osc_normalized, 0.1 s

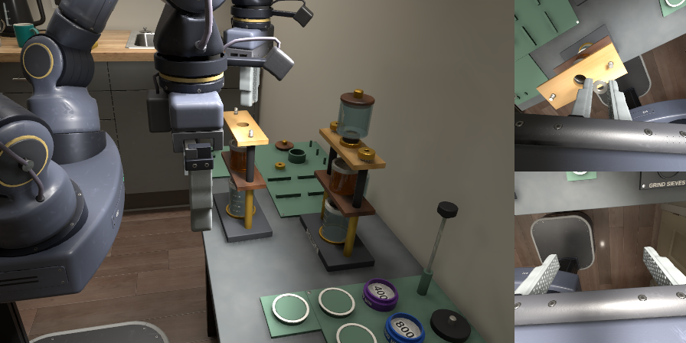R 303 -322 272, 0 0 -100, 0 -100 0, 110. L 424 -38 287, 0 0 -100, -54 -84 0, 18. Base. Camera 276 -711 503, 22 86 -47, 97 -22 4

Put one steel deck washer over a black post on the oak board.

[0.000, 0.000, 0.000, 0.000, 0.000, 0.000, -1.00, -0.003, -0.013, -0.017, 0.000, 0.000, 0.000, 1.00, 0.000, 0.000, 0.000]
